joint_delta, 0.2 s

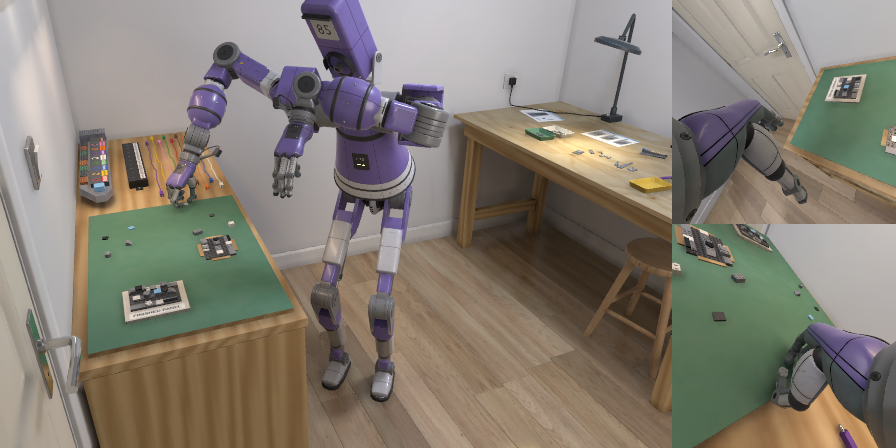R joints 78 122 -92 122 55 -11 41, 284 -507 8, 0 0 -100, 98 -18 0, 12, tips 18 28 107, 18 66 108, 6 44 74, -10 40 66. L joints 132 16 -78 99 66 -98 79, 532 -39 250, 0 0 -100, -100 0 0, 96, tips 15 12 123, 21 -106 124, 4 -106 125, -13 -107 122. Torso joints 365. Base. Camera 1662 457 766, -84 -28 -46, -31 95 0

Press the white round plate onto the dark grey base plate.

R500498498498499501500497t500503500i500498500m500500500r500500499 L500499500500500500500500 B500500500
